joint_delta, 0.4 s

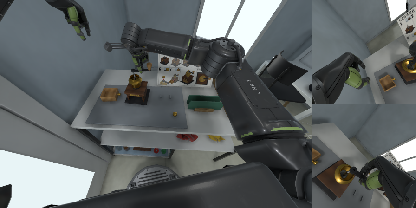R joints 98 10 -90 72 -119 85 -114, 613 -20 228, -1 -11 -99, 100 -10 0, 10, tips 15 34 124, 23 58 126, 6 59 125, -10 43 56, -22 42 51. L joints 110 26 -78 54 -99 82 -162, 652 193 396, -1 0 -100, -98 18 1, 19, tips 15 -23 124, 15 -71 125, 6 -44 74, -10 -40 66, -21 -39 60. Torso joints 356. Base. Camera 99 -12 559, 61 -11 -78, -18 -98 0

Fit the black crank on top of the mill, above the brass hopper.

R493498493500490497514490t503526489i498485494m499488494r500500500l501500501 L500500500500500500500499t500500500i500500500m500500500r500500499l500500500 B500500500
